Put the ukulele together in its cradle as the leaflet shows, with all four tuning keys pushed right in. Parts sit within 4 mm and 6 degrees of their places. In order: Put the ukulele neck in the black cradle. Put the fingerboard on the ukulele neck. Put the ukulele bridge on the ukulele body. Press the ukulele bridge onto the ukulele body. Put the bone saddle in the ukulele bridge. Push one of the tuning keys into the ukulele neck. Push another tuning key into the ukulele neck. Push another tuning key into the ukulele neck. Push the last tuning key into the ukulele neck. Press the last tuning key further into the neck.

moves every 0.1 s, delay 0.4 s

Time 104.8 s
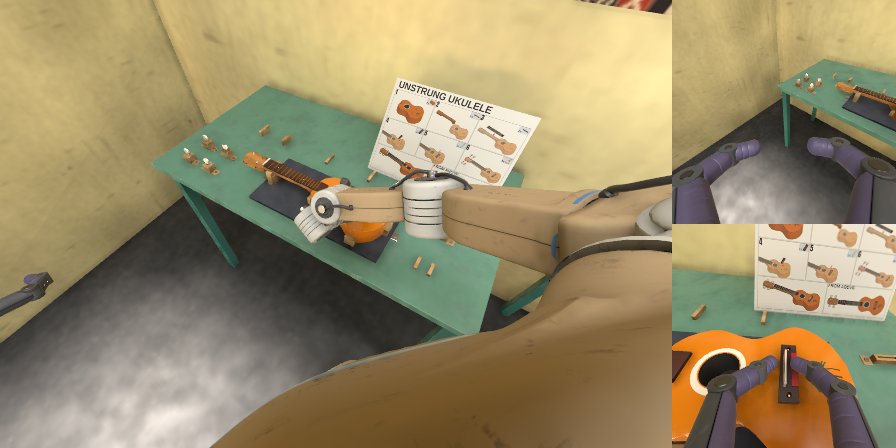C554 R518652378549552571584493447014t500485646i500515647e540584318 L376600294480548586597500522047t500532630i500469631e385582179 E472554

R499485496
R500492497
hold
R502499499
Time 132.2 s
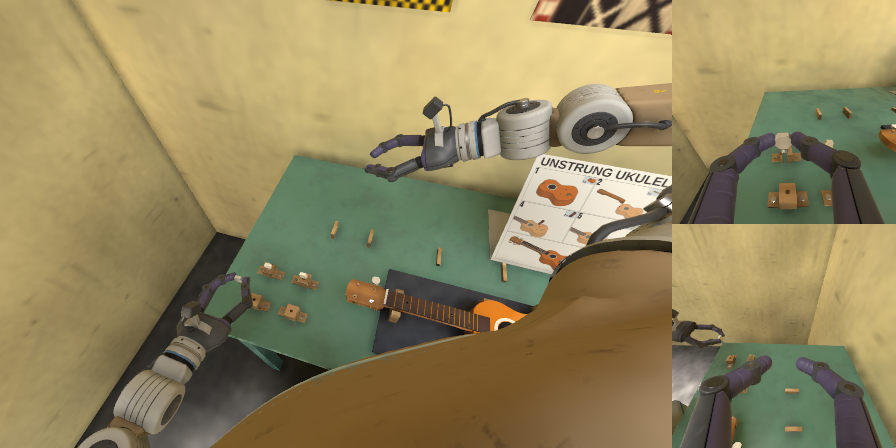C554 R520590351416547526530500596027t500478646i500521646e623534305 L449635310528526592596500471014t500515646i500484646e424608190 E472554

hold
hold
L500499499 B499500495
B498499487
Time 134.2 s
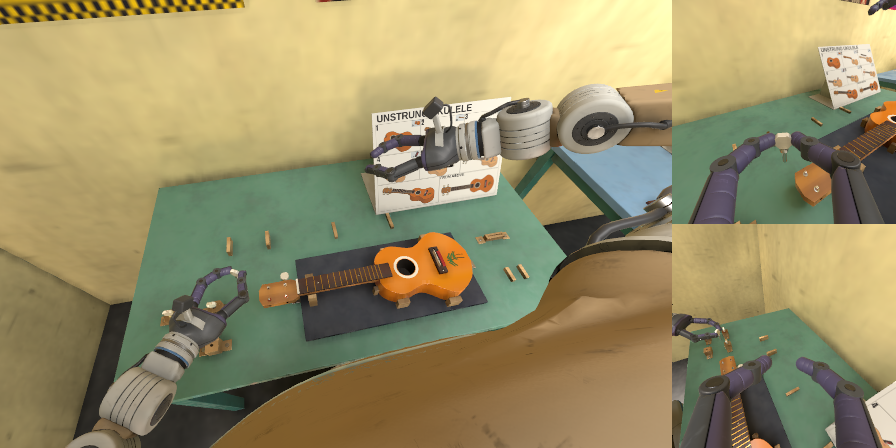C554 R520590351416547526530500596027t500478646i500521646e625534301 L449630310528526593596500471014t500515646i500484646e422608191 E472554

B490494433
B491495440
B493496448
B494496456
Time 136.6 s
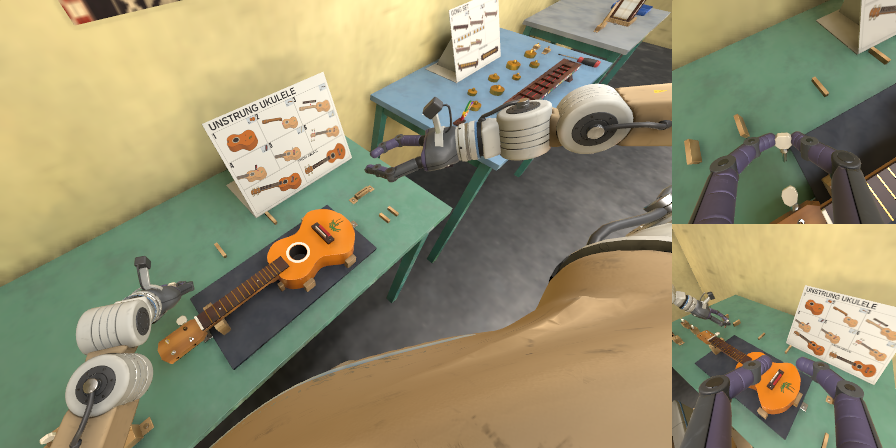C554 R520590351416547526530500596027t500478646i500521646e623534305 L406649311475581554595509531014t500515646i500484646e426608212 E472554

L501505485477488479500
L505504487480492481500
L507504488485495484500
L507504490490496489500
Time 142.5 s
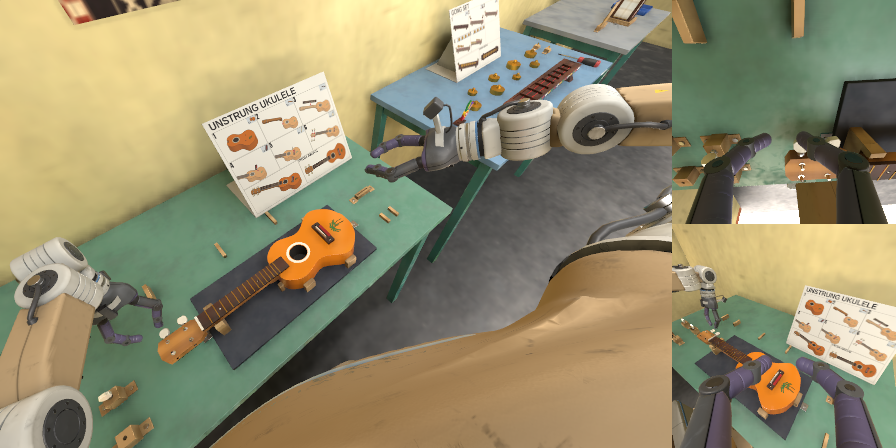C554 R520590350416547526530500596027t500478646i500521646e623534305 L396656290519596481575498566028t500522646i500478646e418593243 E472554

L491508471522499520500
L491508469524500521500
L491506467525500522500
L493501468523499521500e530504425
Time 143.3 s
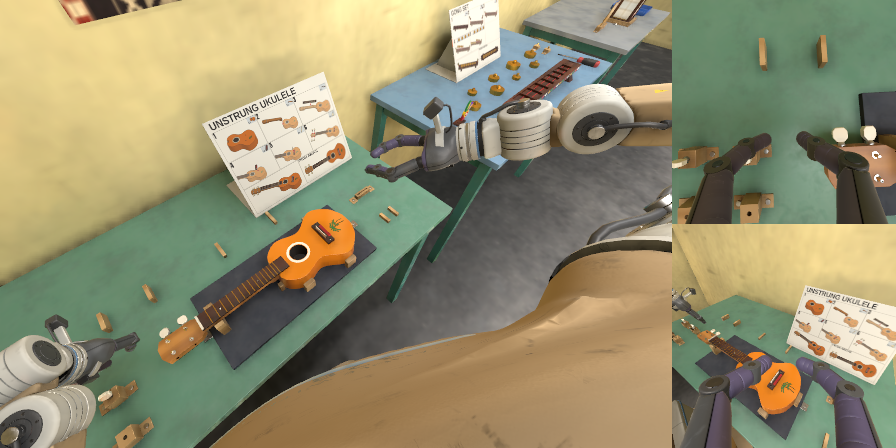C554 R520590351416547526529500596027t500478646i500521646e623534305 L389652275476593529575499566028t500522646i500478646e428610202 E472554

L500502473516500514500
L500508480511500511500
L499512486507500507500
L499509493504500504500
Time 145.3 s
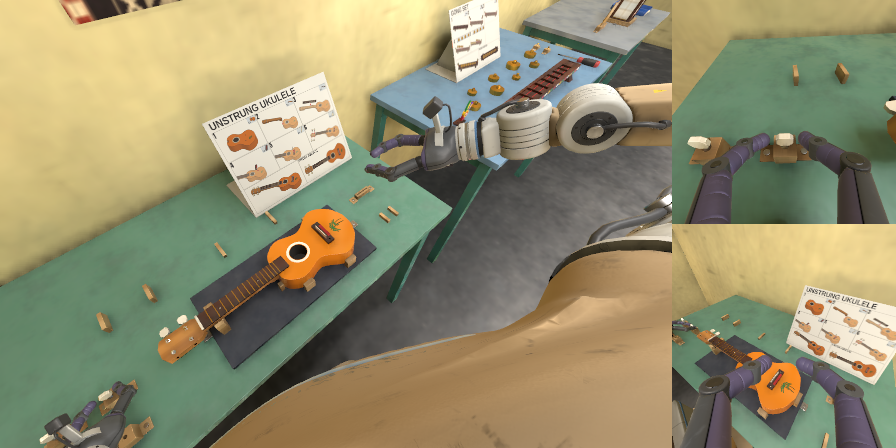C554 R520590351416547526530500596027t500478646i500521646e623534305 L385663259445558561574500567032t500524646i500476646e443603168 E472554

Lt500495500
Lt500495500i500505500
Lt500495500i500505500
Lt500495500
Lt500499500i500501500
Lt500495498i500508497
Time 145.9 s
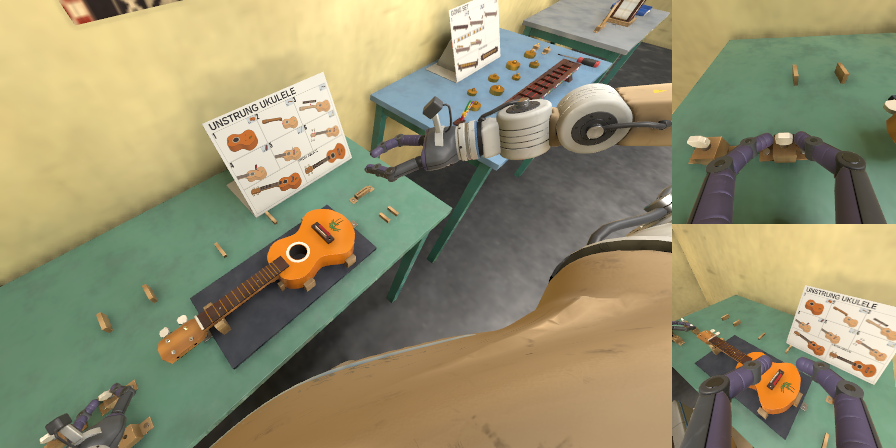C554 R520590351416547526530500596027t500478646i500521646e623534305 L385663259445558561574500567022t500519646i500480646e444603168 E472554

Lt500490496i500515494
Lt500487494i500520491
L499498499
L499494499t500487494i500519492
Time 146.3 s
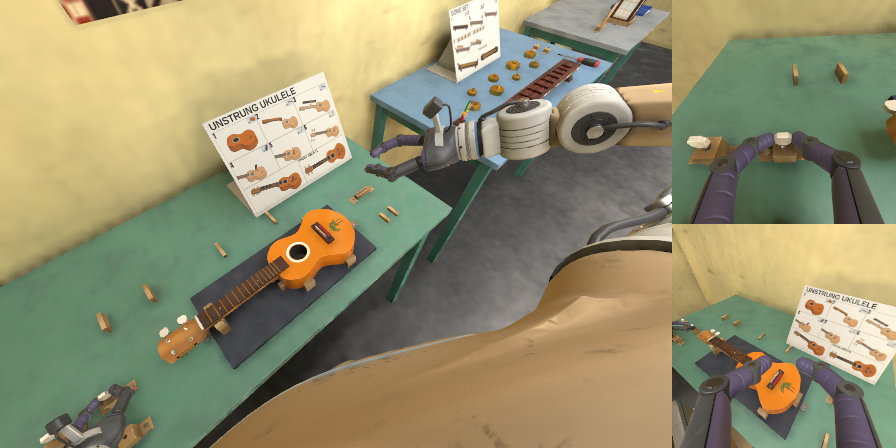C554 R520590351416547526530500596027t500478646i500521646e623534305 L385663259445558561574500567017t500516647i500482647e444603168 E472554

L499490498t500487495
L499487498
L500485498
L500484498
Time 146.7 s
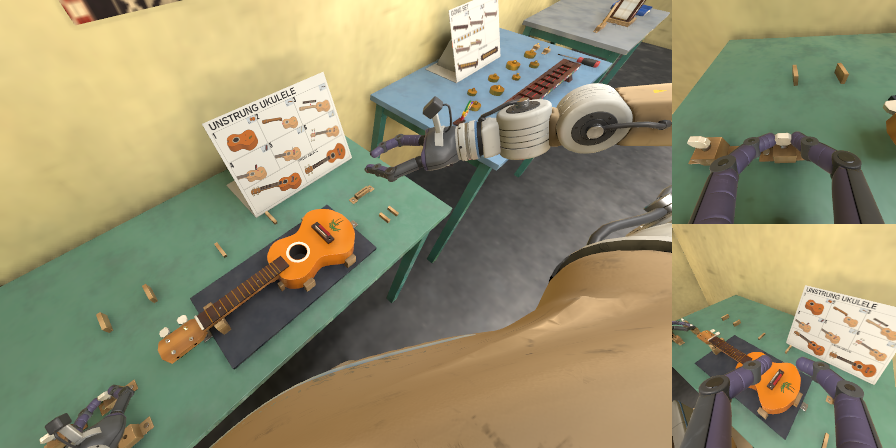C554 R520590351416547526530500596027t500478646i500521646e623534305 L385663259445558561574500567014t500515646i500484646e444603168 E472554

L499484499
L499490499
hold
hold
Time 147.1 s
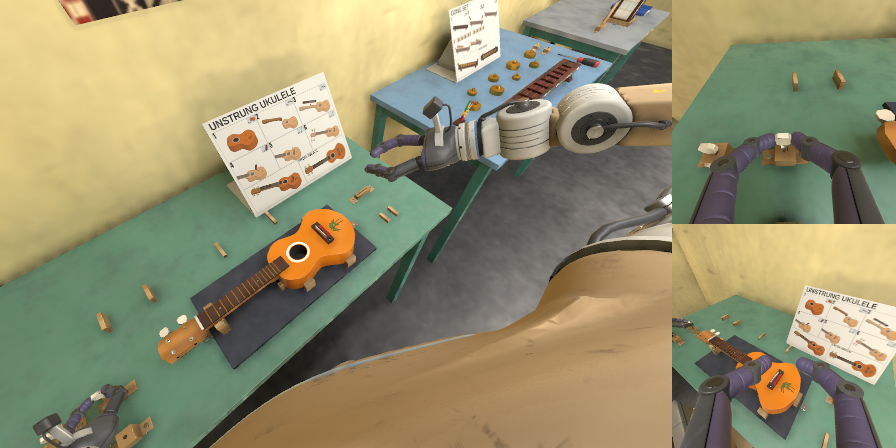C554 R520590351416547526530500596027t500478646i500521646e623534305 L385656259445558561574500567014t500515646i500484646e444601166 E472554

L500499499501500500500
hold
hold
L506489505499505500500
L515479514498511500500
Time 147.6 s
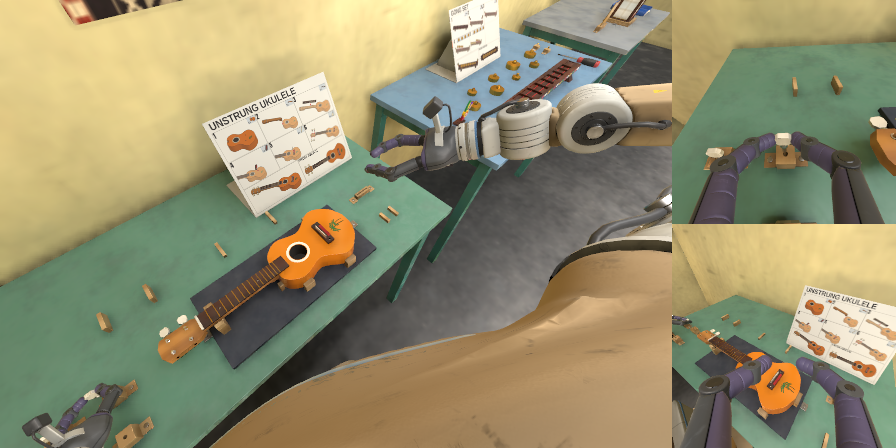C554 R520590351416547526530500596027t500478646i500521646e623534305 L385654259445558561574500567014t500515646i500484646e444601165 E472554

L527477524496521501500
L537479532495529503500e466499497
L542482532494533506500
L545484530494536508500
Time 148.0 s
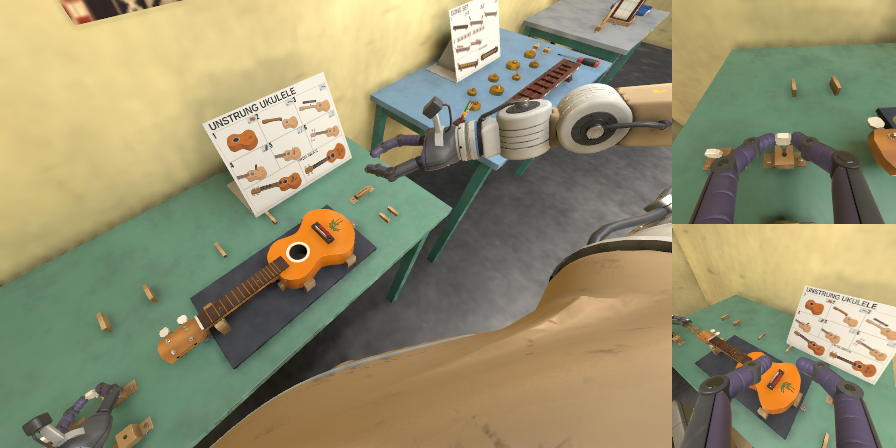C554 R520590351416547526530500596027t500478646i500521646e623534305 L387651261448558563577500563014t500515646i500484646e443601164 E472554

L545487524494536510500
L543490518494536513500
L539493512494534515500
L537495508494534516500
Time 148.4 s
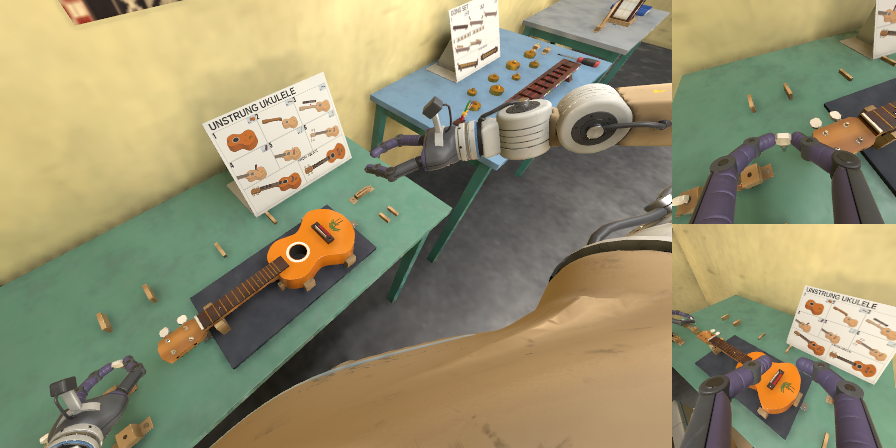C554 R520590351416547526530500596027t500478646i500521646e623534305 L400644272469561573594508534014t500515646i500484646e433601164 E472554

L533498504494532518500
L529500501493532520500
L526501499493531521500
L523503497494530522500
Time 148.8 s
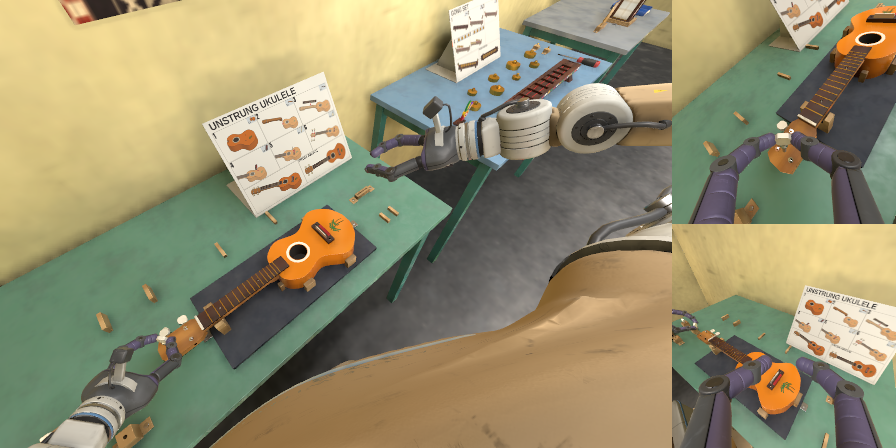C554 R520590351416547526530500596027t500478646i500521646e623534305 L419640281495565576595527484014t500515646i500484646e419601169 E472554

L520505495494529523500
L517506493494528523500
L513508493493527524500
L509509492493526526500
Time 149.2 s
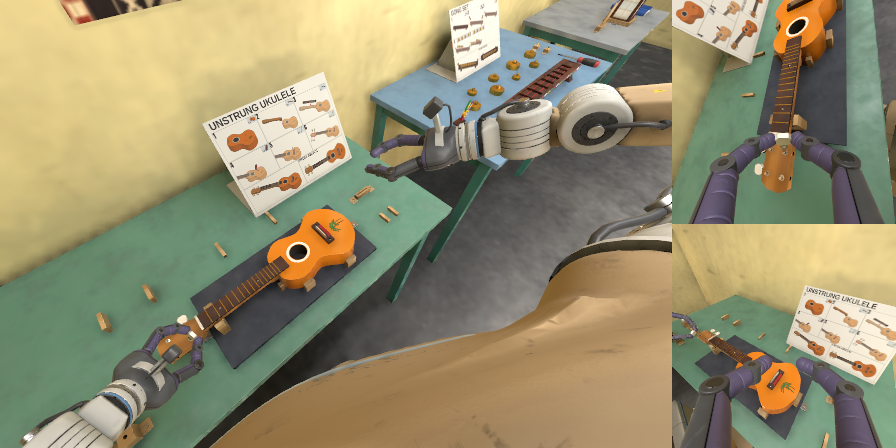C554 R520590351416547526530500596027t500478646i500521646e623534305 L432640282508572568568546443014t500515646i500484646e410601178 E472554

L505510492493526527500
L503512491493525527500
L499513491492523528500
L495513492492522529500
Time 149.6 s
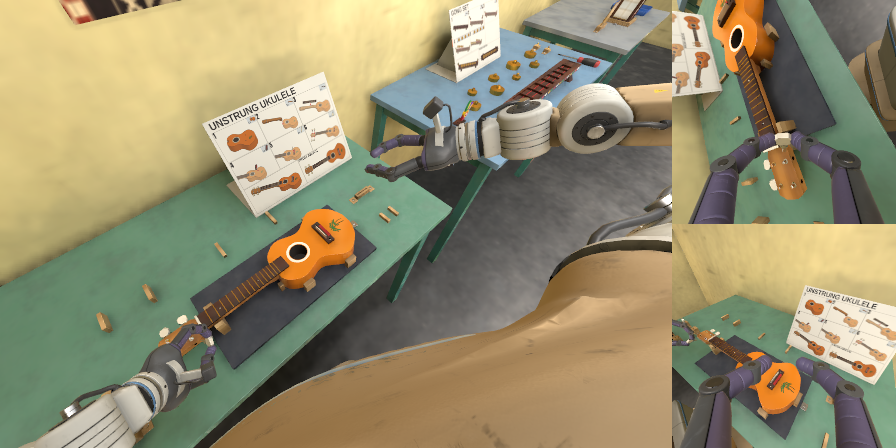C554 R520590351416547526530500596027t500478646i500521646e623534305 L439643280507581558521556420014t500515646i500484646e406602188 E472554

L493514493491521529500
L490515494491520528500
L489516495492518526500
L489516497493514522500
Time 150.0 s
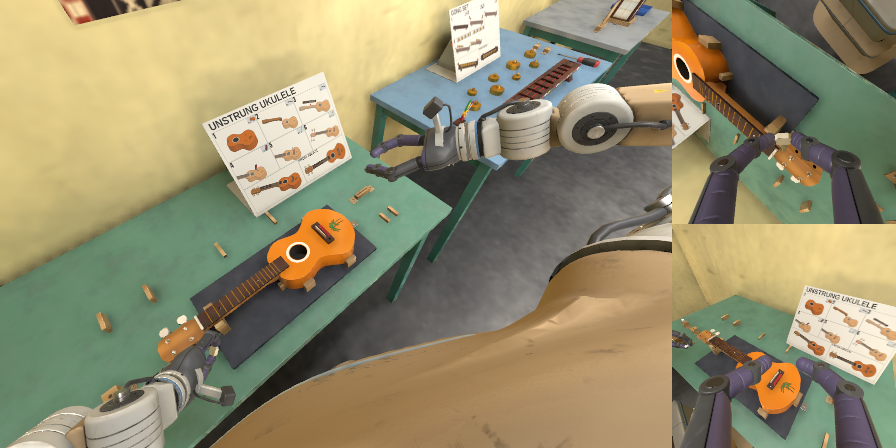C554 R520590351416547526530500596027t500478646i500521646e623534305 L440647277493587550470546416014t500515646i500484646e402601200 E472554

L490517498495509516500
L493515499497505510500
L495509500498502505500
L498503499
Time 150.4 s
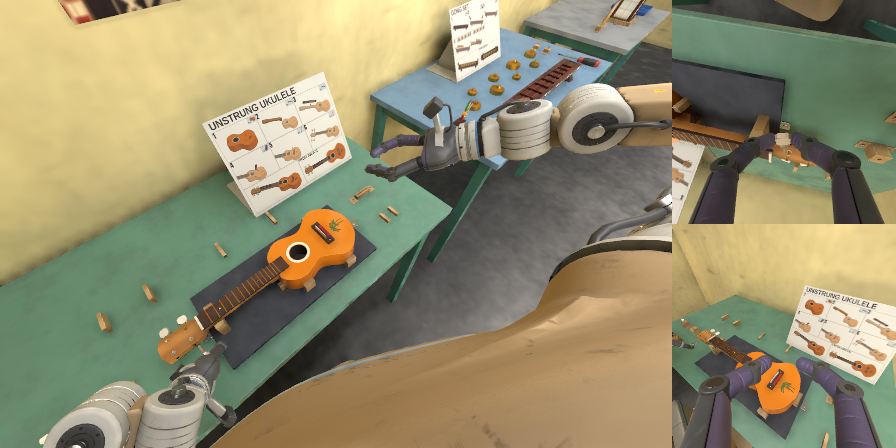C554 R520590351416547526530500596027t500478646i500521646e623534305 L435654275472585545434517427014t500515646i500484646e402600211 E472554

hold
hold
L499499500499501500500
L498498501
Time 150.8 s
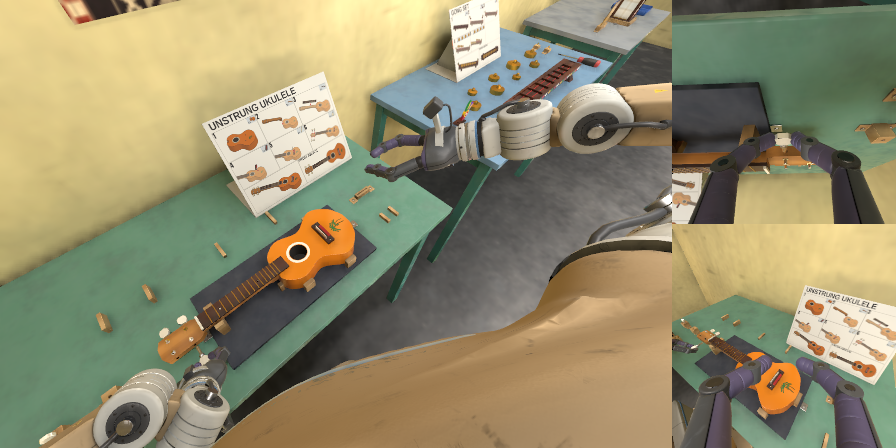C554 R520590351416547526530500596027t500478646i500521646e623534305 L432660275461581544426500433014t500515646i500484646e403598220 E472554

L498498500499501499500
hold
hold
hold
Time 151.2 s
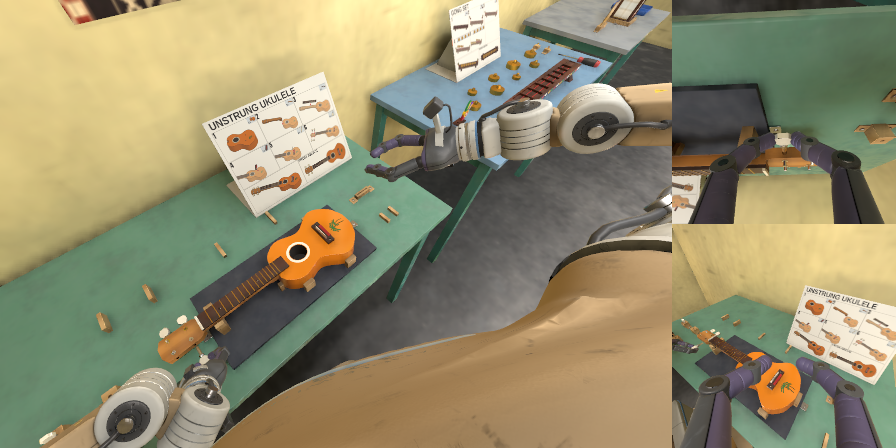C554 R520590351416547526530500596027t500478646i500521646e623534305 L432660275461582543426500433014t500515646i500484646e403598220 E472554

L499499500
L498499501
L497499502
L496499503
L496499503
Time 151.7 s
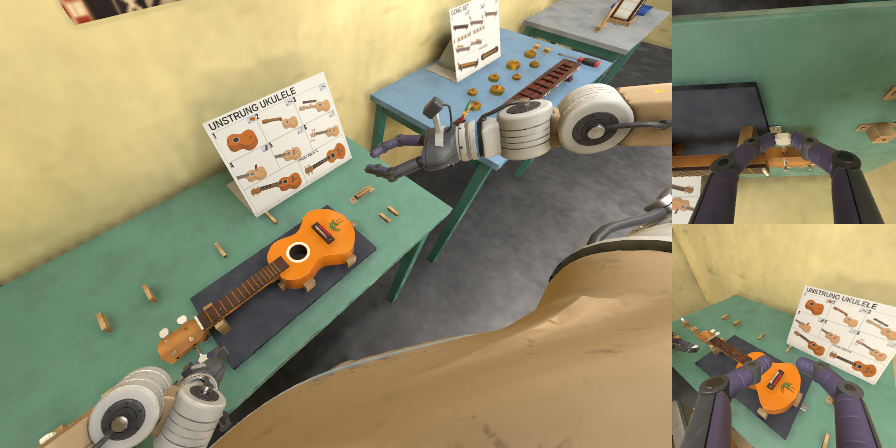C554 R520590351416547526530500596027t500478646i500521646e623534305 L431660275462582543425500434014t500515646i500484646e402598219 E472554

L496499503
L495499503501500500500
L495499503
L496499503
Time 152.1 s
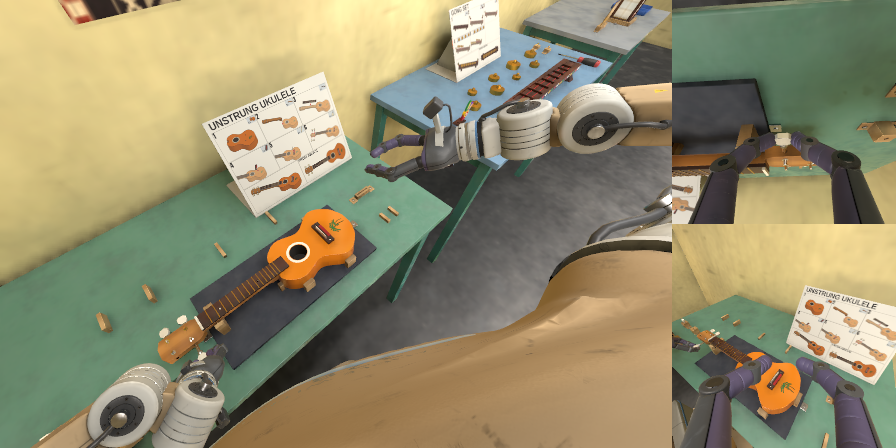C554 R520590351416547526530500596027t500478646i500521646e623534305 L430660276462582543425500434014t500515646i500484646e402598220 E472554

L496499503
L496499503
L497499502
L498499501
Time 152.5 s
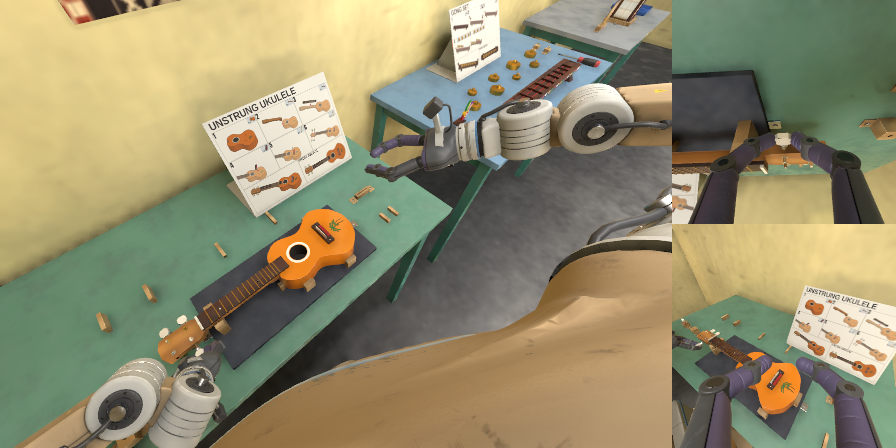C554 R520590351416547526530500596027t500478646i500521646e623534305 L428660278462582543425500434014t500515646i500484646e400596222 E472554

hold
hold
Lt500488495i500517493
Lt500495498i500508498
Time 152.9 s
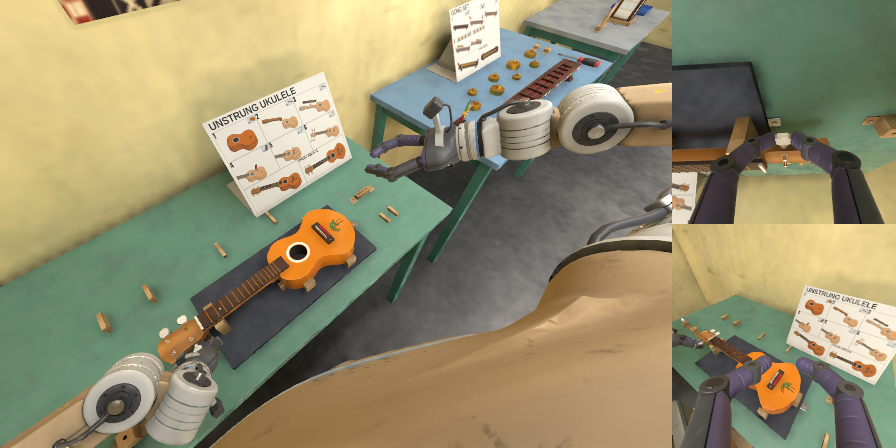C554 R520590351416547526530500596027t500478646i500521646e623534305 L427660280462582543425500434014t500515646i500484646e399595223 E472554

Lt500501500i500499500
Lt500503500i500498500
Lt500504500i500496500
Lt500504500i500496500
L499499499t500504500i500497500
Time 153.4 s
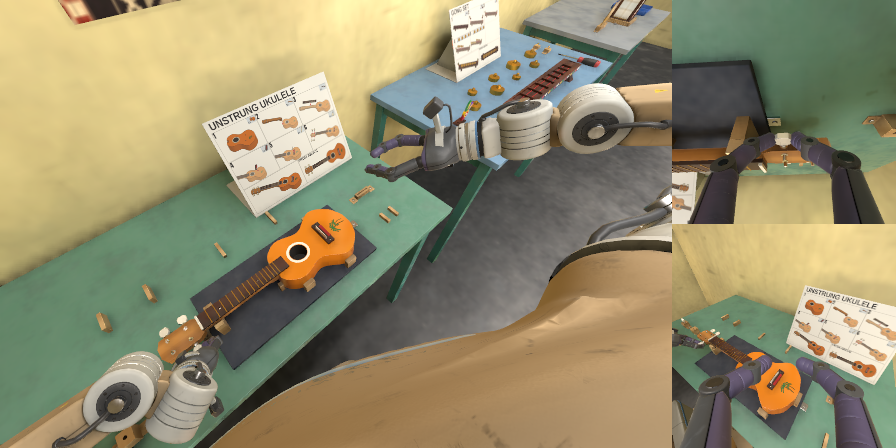C554 R520590351416547526530500596027t500478646i500521646e623534305 L427660280462582543425500434015t500515646i500484646e399595223 E472554

hold
hold
L501493498t500501500
L501484498
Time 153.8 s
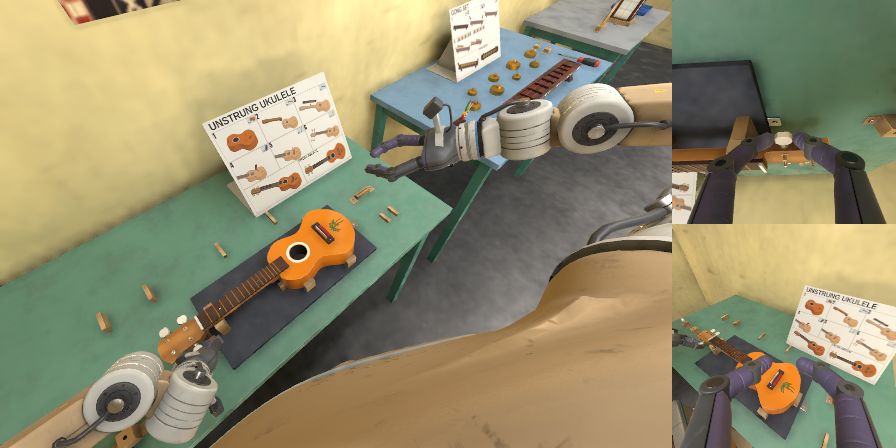C554 R520590351416547526530500596027t500478646i500521646e623534305 L427660280462582543425500434024t500520646i500480646e399595223 E472554

L501474497501499499500
L500466496502496498500e530524461
L497470491503488493500
L493482485504479486500
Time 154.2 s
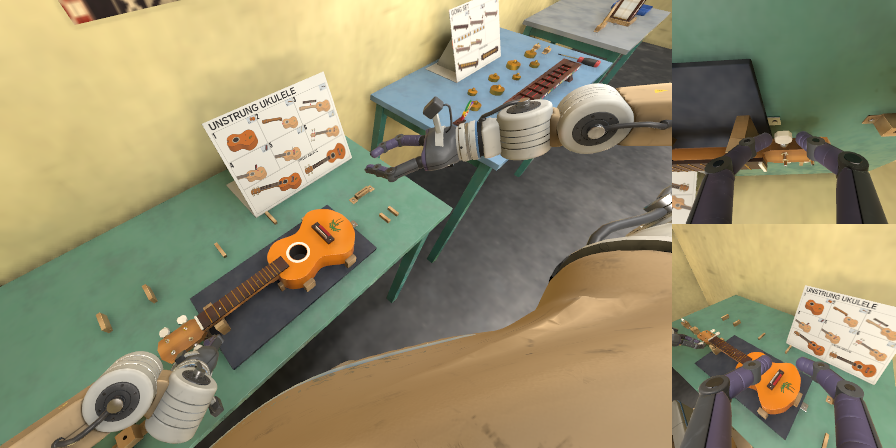C554 R520590351416547526530500596027t500478646i500521646e623534305 L427658280462582543425500434027t500522646i500479646e401597219 E472554

L491492483505472482500
L490498483506469481500
L489502483507468482500
L488504483508468483500
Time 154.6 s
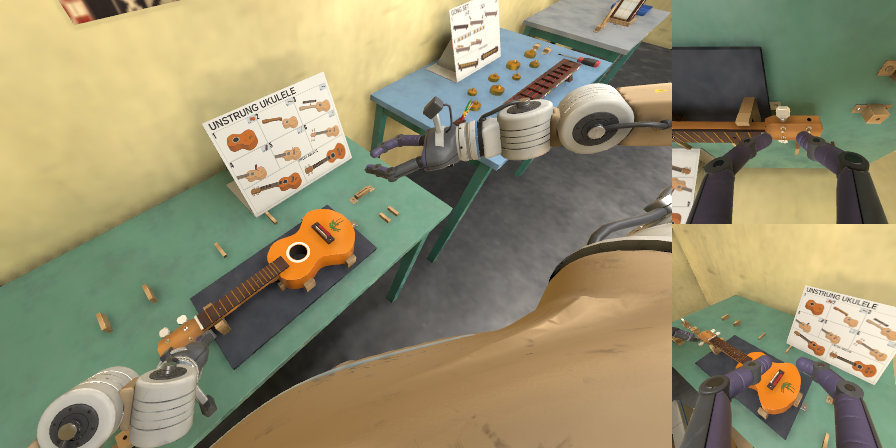C554 R520590351416547526529500596027t500478646i500521646e623534305 L427648278464584541430505429027t500522646i500479646e410605206 E472554

L486505483508468484500
L485505484508468485500
L484505484509467485500
L483505484510468486500
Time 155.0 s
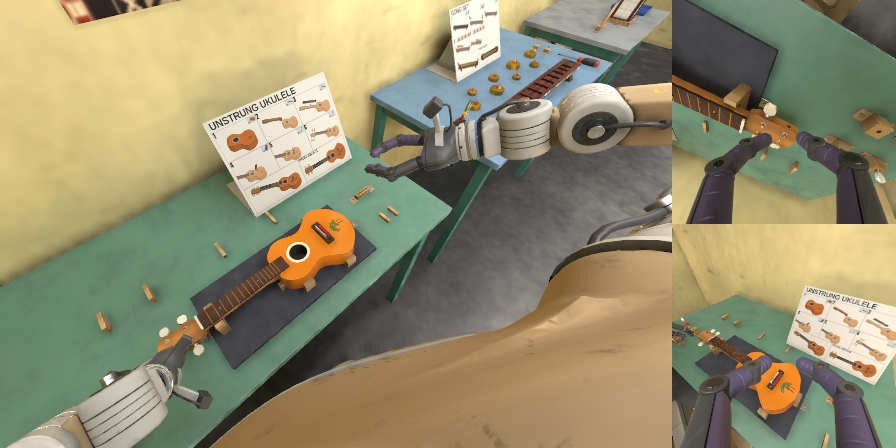C554 R520590351416547526530500596027t500478646i500521646e623534305 L424647272472590534470525408027t500522646i500479646e418607193 E472554

L481505485510468487500
L479504485511467487500
L478503485512467488500e493488475
L476502485513467489500e485485474
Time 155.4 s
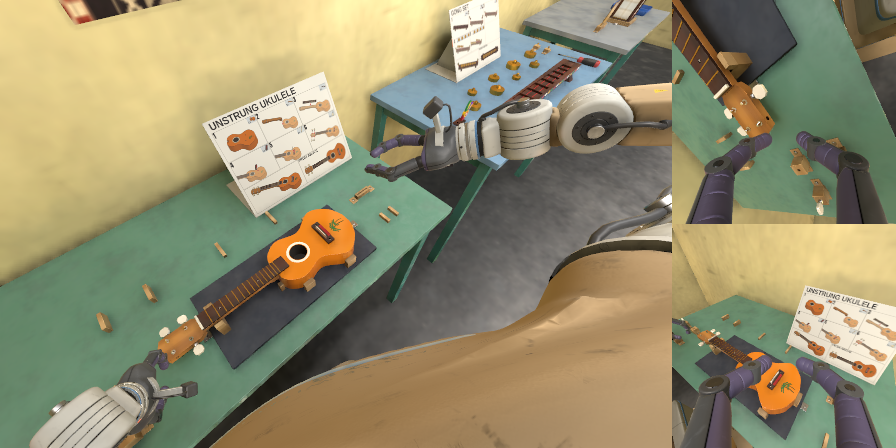C554 R520590351416547526530500596027t500478646i500521646e623534305 L418650265477592532522537410027t500522646i500479646e422606182 E472554

L472502485515468490500e490484473
L471501484516468490500e506488473
L469499483517468491500e514489476
L468498483518469492500
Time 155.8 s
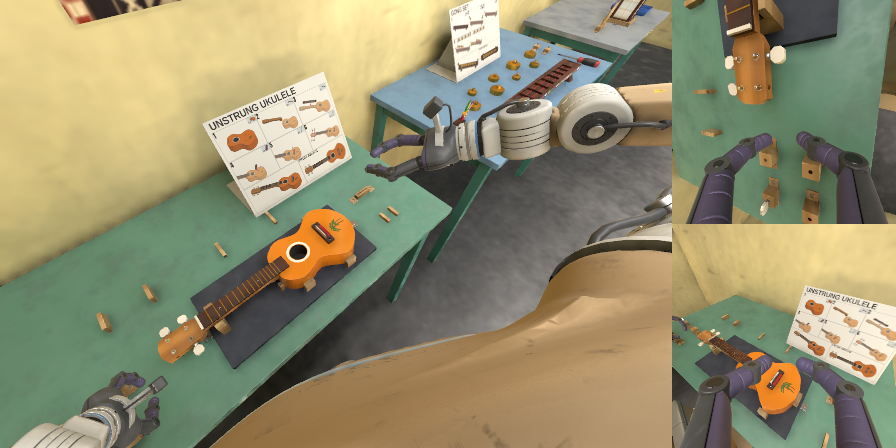C554 R520590351416547526530500596027t500478646i500521646e623534305 L410652260479591536567541437027t500522646i500479646e424603172 E472554

L466498483519470492500
L465497482521470493500
L465496481523472494500
L464496480524473495500
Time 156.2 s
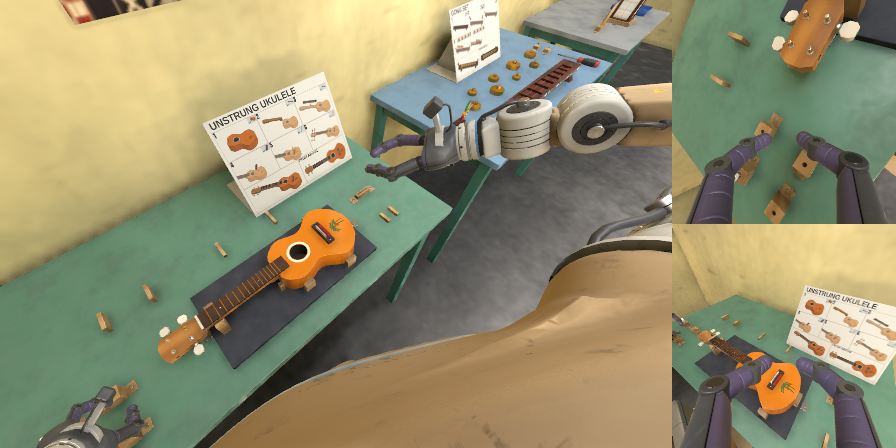C554 R520590351416547526530500596027t500478646i500521646e623534305 L399653254473586544592537484027t500522646i500479646e425598161 E472554

L466497481523476495500
L470499483521480496500
L476504487517485498500
L484509491511490499500
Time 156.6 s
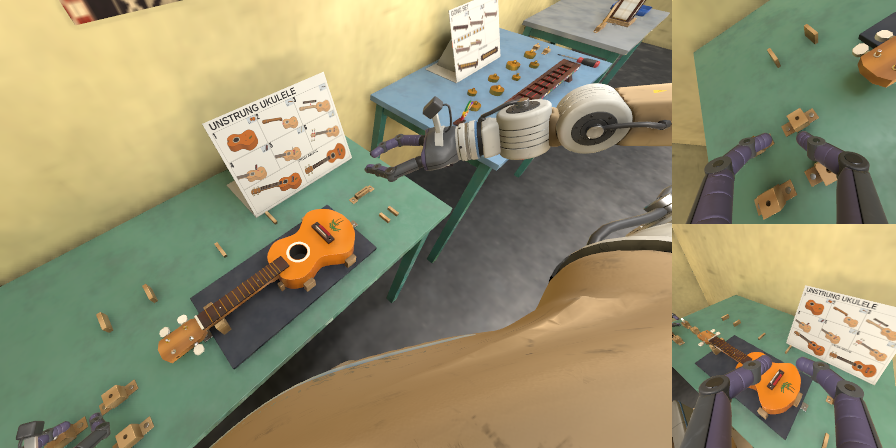C554 R520590351416547526530500596027t500478646i500521646e623534305 L384652248461574554591523533027t500522646i500479646e432594154 E472554

L492508496506495500500
hold
L499500499
L500499499500500500500
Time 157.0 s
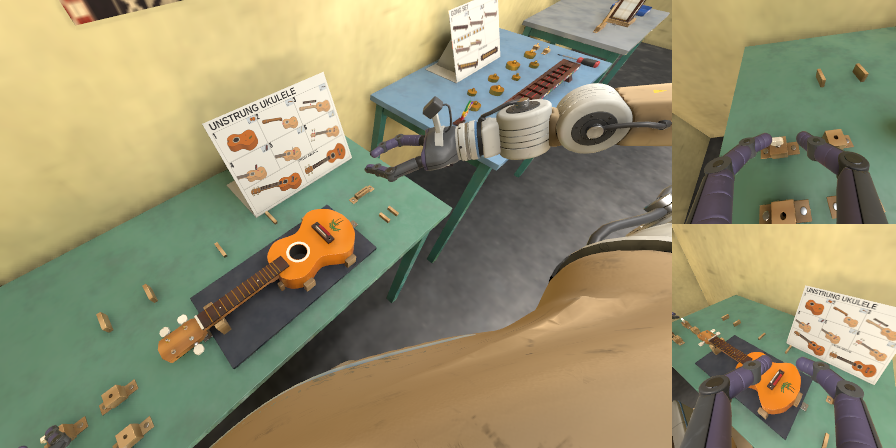C554 R520590351416547526530500596027t500478646i500521646e623534306 L371652241448560561578504563027t500522646i500479646e438594153 E472554

Lt500502500i500497500
L499504500
L497511501i500498500
L495515503500499499500
L495517503
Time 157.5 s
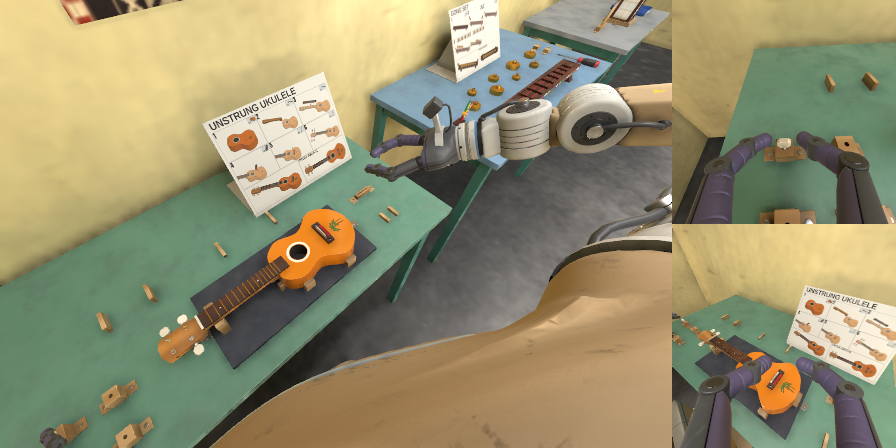C554 R520590351416547526530500596027t500478646i500521646e623534305 L369654241446557562575500566027t500522646i500479646e439595155 E472554

L496514503
L497511502
L498506501
hold
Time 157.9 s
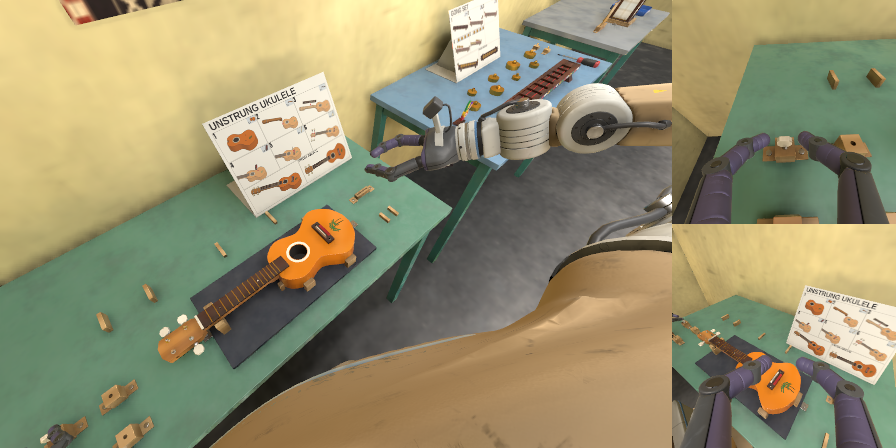C554 R520590351416547526530500596027t500478646i500521646e623534305 L367659242445557561575500567031t500524646i500476646e439596157 E472554

hold
L500499499t500498500i500502500
Lt500495500i500505500
hold
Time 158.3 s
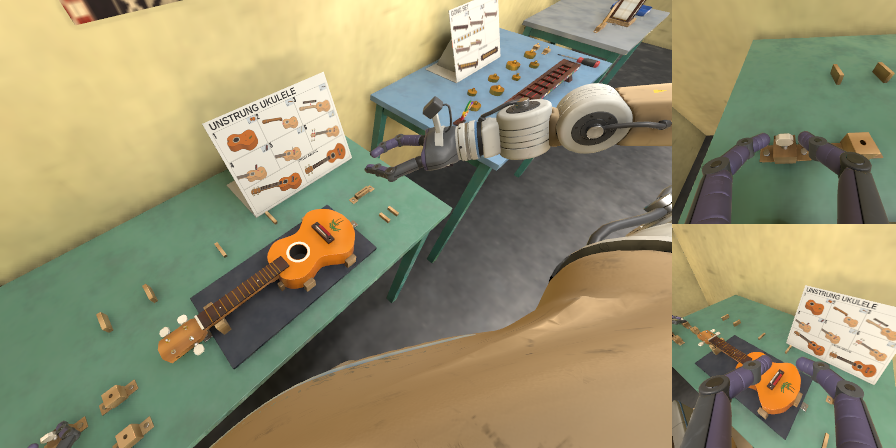C554 R520590351416547526530500596027t500478646i500521646e623534305 L366663243445557561574500567031t500524646i500476646e437599160 E472554

Lt500495500i500505500
Lt500495500i500505500
Lt500495500i500505500
Lt500495500i500505500
Lt500497499i500505498
Lt500493497i500512495
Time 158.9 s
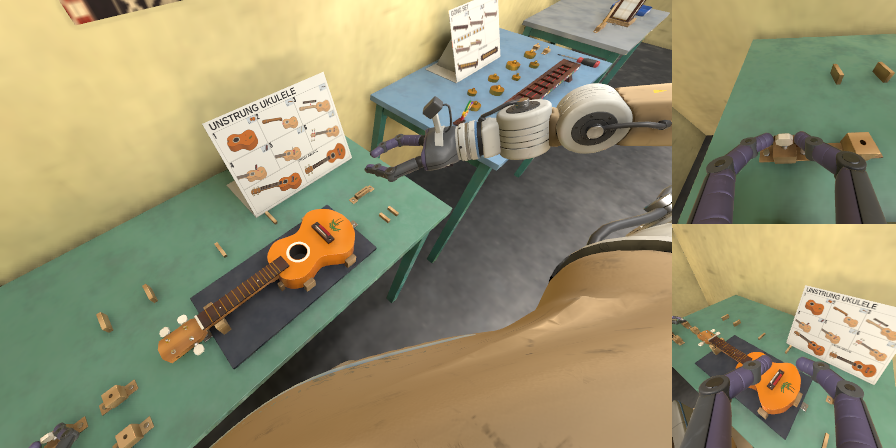C554 R520590351416547526530500596027t500478646i500521646e623534305 L366663243445557561574500567022t500519646i500481646e437599160 E472554

Lt500488494i500519491
hold
L500496499t500487494i500519492
L500492499t500487495
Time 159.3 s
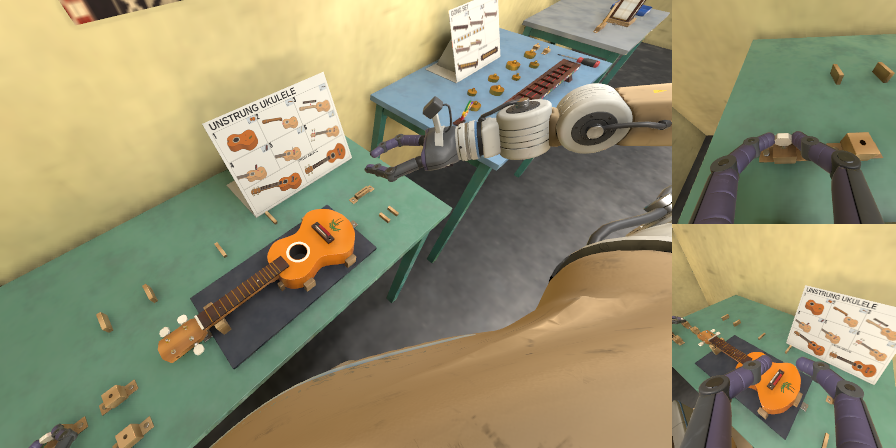C554 R520590351416547526530500596027t500478646i500521646e623534305 L366663243445557561574500567017t500516647i500483647e437599160 E472554

L500487499
L500485498
L500484499
L500483499500500500500e497495493
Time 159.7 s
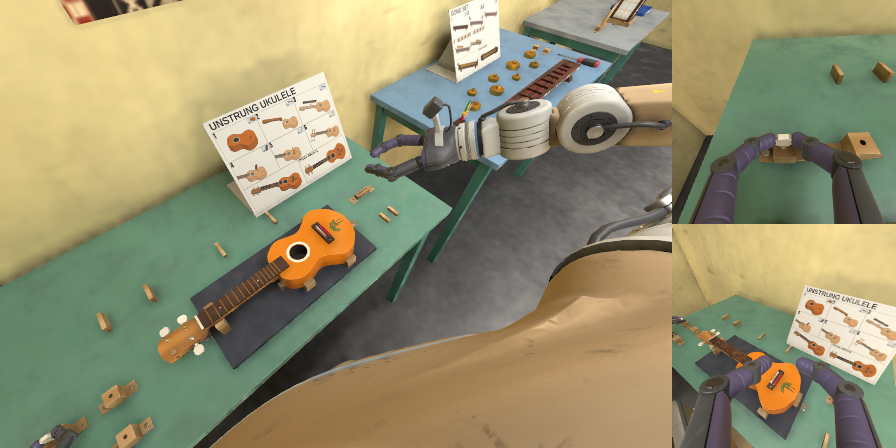C554 R520590351416547526530500596027t500478646i500521646e623534305 L366662243445557561574500567014t500515645i500484646e437599160 E472554

L500487499
hold
hold
L506491507499504500500
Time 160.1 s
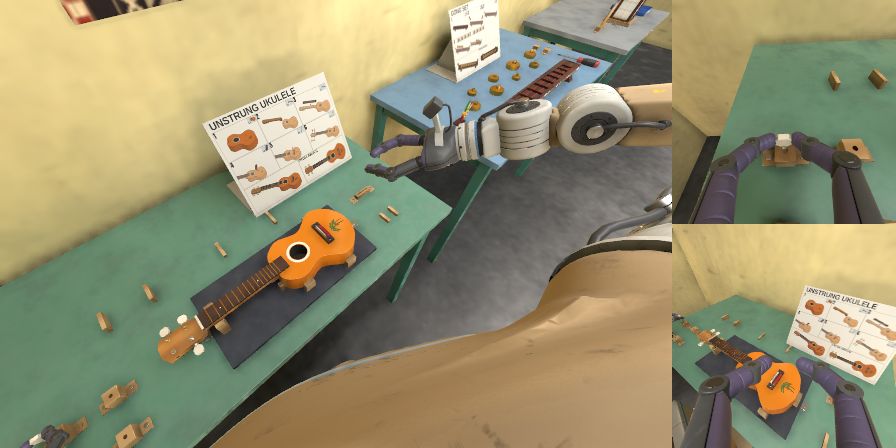C554 R520590351416547526530500596027t500478646i500521646e623534305 L366657243445557561574500567014t500515646i500484646e438597158 E472554

L514483516498510500500
L525481526496517500500
L533484533495523501500
L539487537495528503500
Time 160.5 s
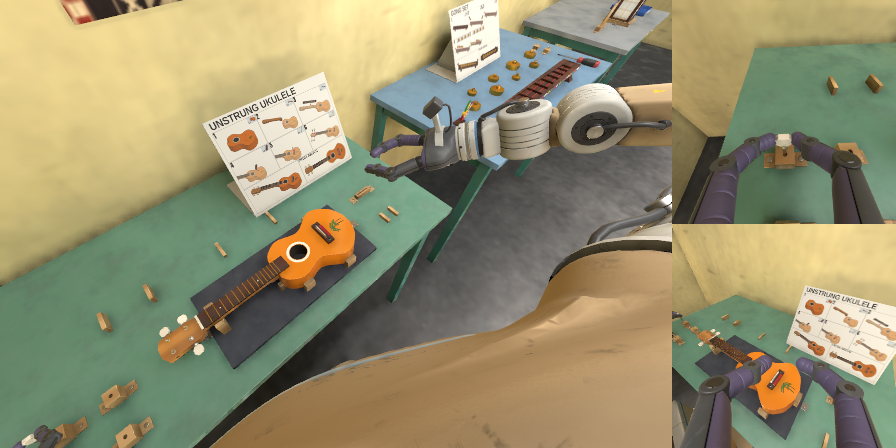C554 R520590351416547526530500596027t500478646i500521646e623534305 L367654243446558561575500566014t500515646i500484646e437596156 E472554

L543489536494530505500
L545490532493532508500
L545491527493533511500
L544493522493533513500
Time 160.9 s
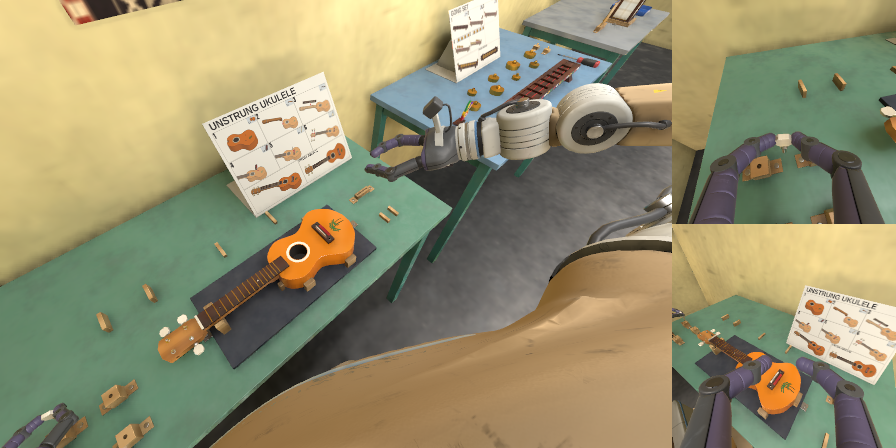C554 R520590351416547526530500596027t500478646i500521646e623534306 L376647253459561568587504549014t500515646i500484646e431595155 E472554

L541494518494532514500
L539495513494532515500
L536497509494531516500
L532499506494530517500
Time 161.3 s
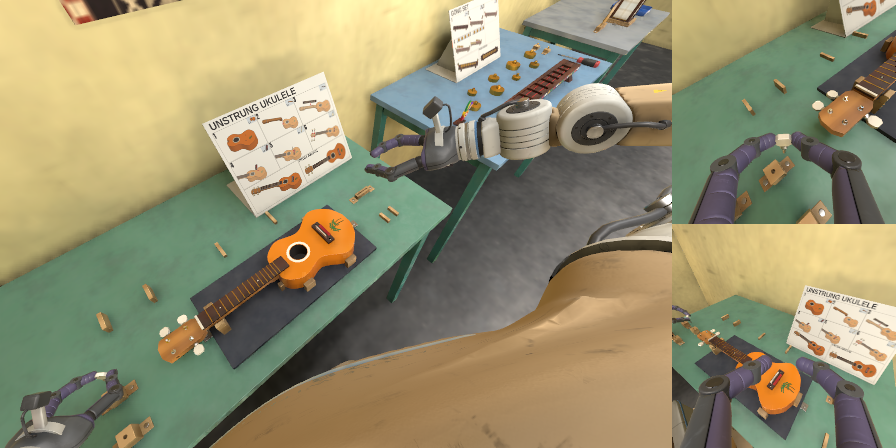C554 R520590351416547526530500596027t500478646i500521646e623534305 L395644267484565574598518506014t500515646i500484646e419595159 E472554

L529499503494529519500
L526501500494528520500
L524503498494528521500
L520504497494526522500
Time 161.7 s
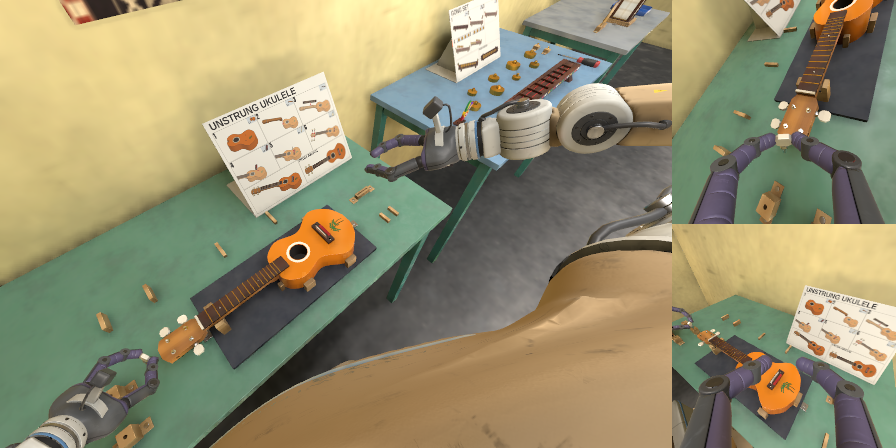C554 R520590351416547526530500596027t500478646i500521646e623534305 L412642274502570571584537461014t500515646i500484646e410596166 E472554

L516505496494526523500
L514506494493526523500
L511507493493524523500
L507508493493523525500
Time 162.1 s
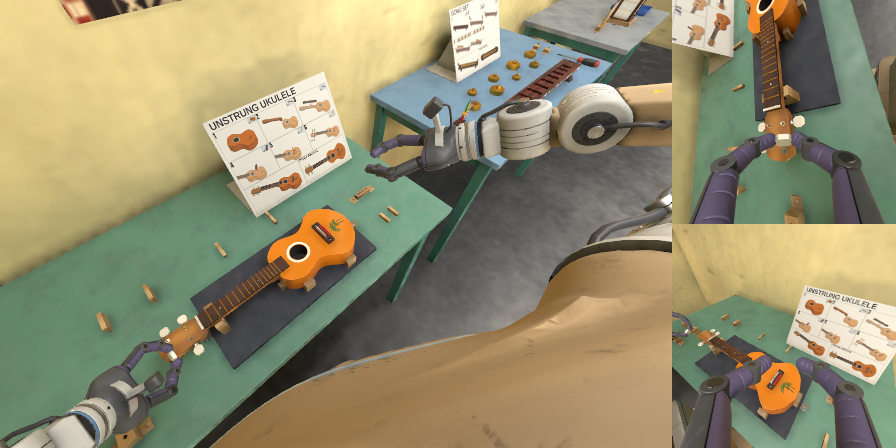C554 R520590351416547526530500596027t500478646i500521646e623534305 L424643274508578562548552429014t500515646i500484646e404597175 E472554

L505509493493524526500e488498522
L502510493492523525500e474490531
L498512492492521525500e473486538
L495513492492520525500
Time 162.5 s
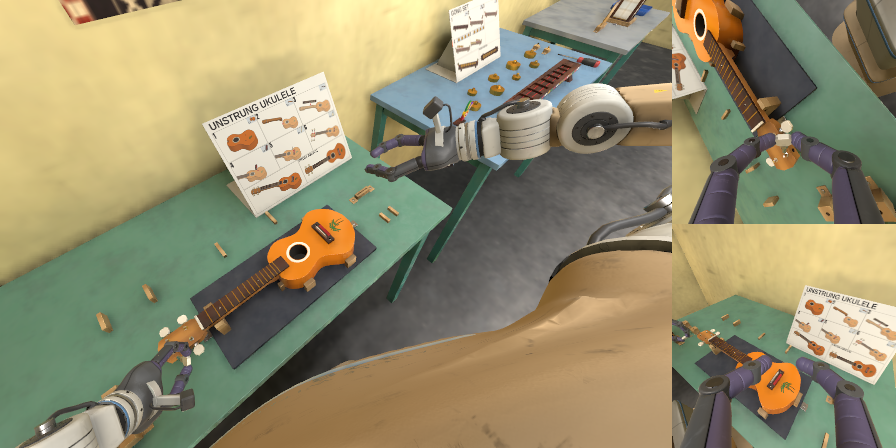C554 R520590351416547526530500596027t500478646i500521646e623534305 L429646272501585553501553415014t500515646i500484646e403600184 E472554

L493514492492520526500
L493515494492517523500
L493516496493514520500
L494516497495509513500
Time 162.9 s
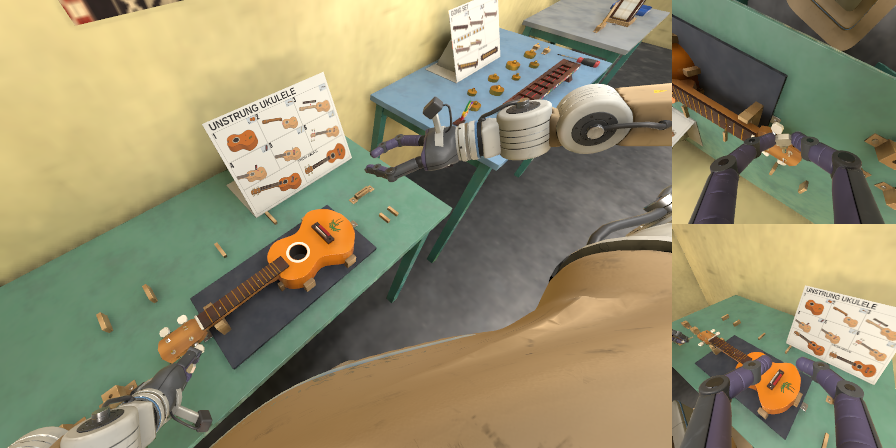C554 R520590351416547526530500596027t500478646i500521646e623534305 L430650270485588546456536417014t500515646i500484646e395596196 E472554

L495515499496505508500
L497510499498502504500
hold
hold
